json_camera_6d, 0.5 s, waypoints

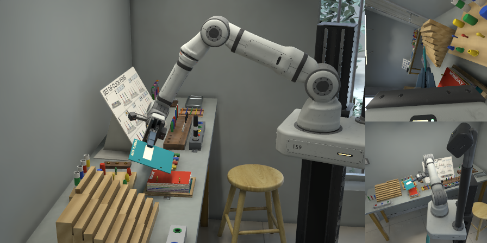R -111 82 1645, -8 54 -84, -35 77 53, 2. Base. Camera 1531, 0 -95 -32
{"arm": {"position": [-0.111, 0.082, 1.645], "rotation": [-0.932, -0.338, -0.127, -0.352, 0.769, 0.534], "gripper": 0.002}, "base": [0.000, 0.000, 0.000]}

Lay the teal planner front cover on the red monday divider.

{"arm": {"position": [-0.050, 0.089, 1.730], "rotation": [-0.994, -0.042, 0.105, 0.025, 0.827, 0.562], "gripper": 0.001}, "base": [0.000, 0.000, 0.000]}
